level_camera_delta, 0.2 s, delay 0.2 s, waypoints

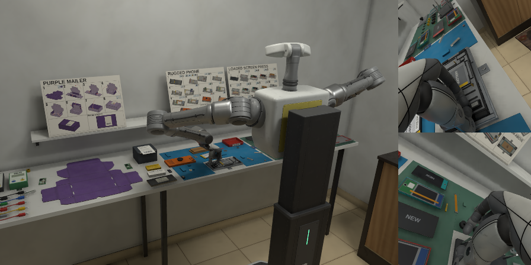R 633 741 2044, 0 100 0, -22 0 98, 10, tips 17 32 122, 18 69 124, 7 47 80, -10 44 71. L 105 877 1795, 0 100 0, -83 0 -56, 0, tips 18 -42 123, 19 -59 124, 7 -48 70, -11 -46 62. Base. Camera 896, 1 35 93, 100 -2 0

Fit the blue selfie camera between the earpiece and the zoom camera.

R499500499500500500501t500500500i500500500m500500500r499499500 L502501499500500500500t501494498i501506497m500500500r500501501 B500499500
